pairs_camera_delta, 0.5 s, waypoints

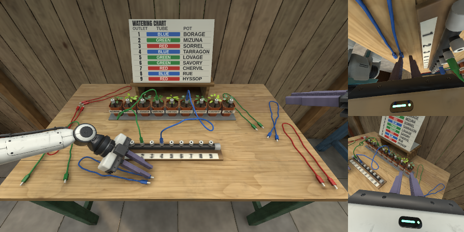R 380 -56 460, -45 -11 89, 84 -39 38, 24. L -102 211 559, 71 59 39, 20 -69 69, 22. Base. Head 0 45. Camera 575, 0 -70 -71

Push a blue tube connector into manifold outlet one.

R: position x=+0 y=-1 z=+1 rotation rx=-0.1 ry=+0.0 rz=+0.0 | L: position x=-3 y=+11 z=+8 rotation rx=+0.3 ry=-0.9 rz=+1.0 grip=-22
